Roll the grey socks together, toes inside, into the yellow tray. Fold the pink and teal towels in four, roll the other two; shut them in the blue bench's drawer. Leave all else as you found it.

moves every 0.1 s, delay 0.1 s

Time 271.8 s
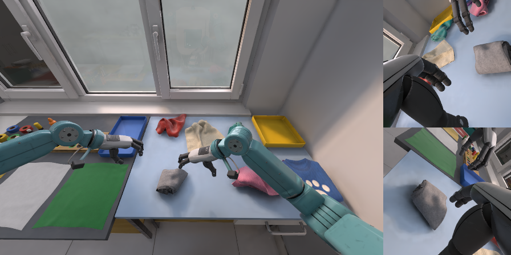C543 R501620319495600501403495526096t516480618i521614619m504615621e579595271 L437614330507600505414508450060t515491624i521416625m504416625e373557259 E500543

R458507499500501501500t500499500
R459512499
R464513499t499499500
R473511500
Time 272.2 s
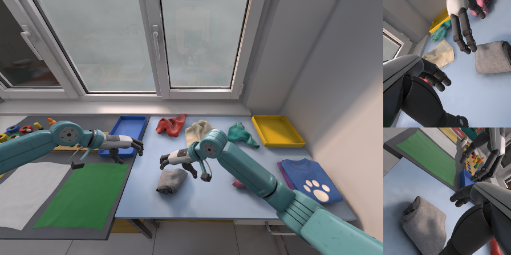C543 R486622319494600501404494527096t516479618i521614619m504616620e566596274 L437614330507600505414508450060t515491624i521416625m504416625e373557259 E500543

R483508500
hold
hold
hold
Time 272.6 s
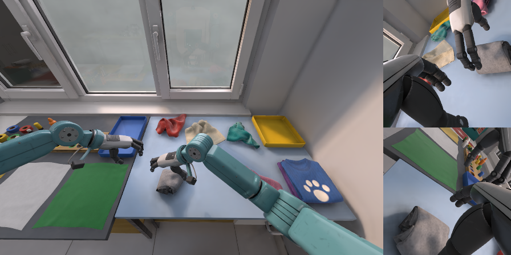C543 R475627319494600501404494527096t515479618i521614619m504616620e559596274 L437614330507600505414508450060t515491624i521416625m504416625e373557259 E500543

hold
R500503500
R500507500
R500512500
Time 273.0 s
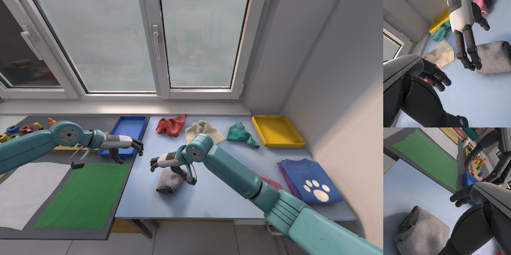C543 R475627319493600501404493527096t515479618i521614619m504616620e559596274 L437614330507600505414508450060t515491624i521416625m504416625e373557259 E500543

R500515500
R500517499
R500517499
R500517500
